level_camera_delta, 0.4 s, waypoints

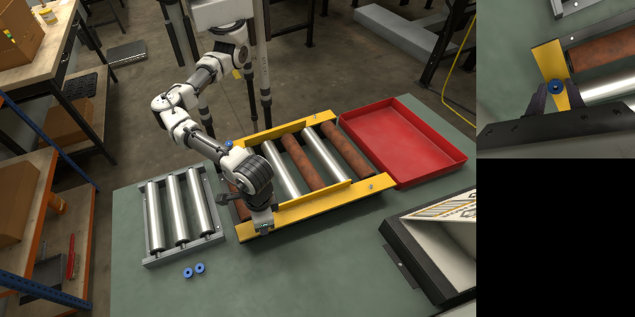R -32 653 315, 0 100 0, -19 0 98, 35. Base. Camera 768, -11 76 64, 99 15 0

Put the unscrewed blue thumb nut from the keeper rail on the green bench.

R500499500501614500500
